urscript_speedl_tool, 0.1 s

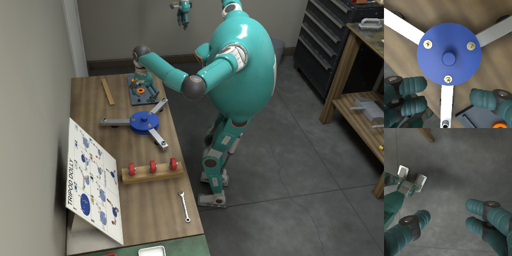R -2 977 2021, 0 100 0, -35 0 94, 40, tips 0 -29 145, 12 28 146, -12 28 146. L -167 1031 1369, 1 100 1, -89 1 46, 42, tips 0 31 129, 12 -29 130, -12 -29 130. Base. Camera 1187, 3 66 75, 100 -5 0

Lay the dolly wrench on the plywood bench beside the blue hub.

speedl(in_tool([0.000, 0.000, 0.000, 0.00, 0.00, 0.00]), a=5) # right
rq_move(175) # right
set_thumb([0.000, 0.000, 0.000]) # right
set_index([0.000, 0.000, 0.000]) # right
set_middle([0.000, 0.000, 0.000]) # right
speedl(in_tool([0.092, -0.002, -0.032, -0.04, 0.01, -0.03]), a=5) # left
rq_move(169) # left
set_thumb([0.000, 0.000, 0.000]) # left
set_index([0.000, 0.000, 0.000]) # left
set_middle([0.000, 0.000, 0.000]) # left
set_base([0.000, 0.000, 0.00])
